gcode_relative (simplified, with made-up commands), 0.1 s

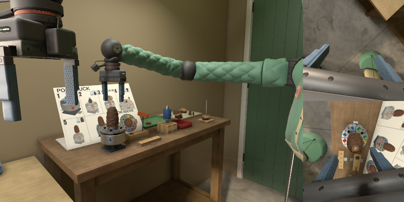R 867 40 224, 0 0 -100, 98 -20 0, 76. L 705 567 295, 0 0 -100, 0 -100 0, 110. Base. Camera 447 827 350, 30 -94 -16, -95 -30 -1

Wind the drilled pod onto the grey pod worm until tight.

T1 G91 G1 X-15.0 Y-5.9 Z9.9 A0.0 B0.0 C3.0 S75.8
T2 G91 G1 X-0.4 Y-0.3 Z0.4
